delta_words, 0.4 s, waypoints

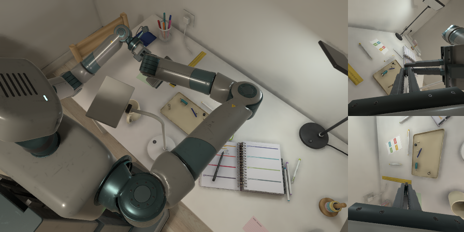R -5 904 620, 28 88 40, -67 47 -57, 12. L -31 899 645, 74 38 -56, -5 -80 -60, 12. Base. Camera 1120, 1 90 43, 100 -1 0

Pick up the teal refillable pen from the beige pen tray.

R left 1 tipaway 0 open 12 L right 1 tipaway 0 close 12 B500500500
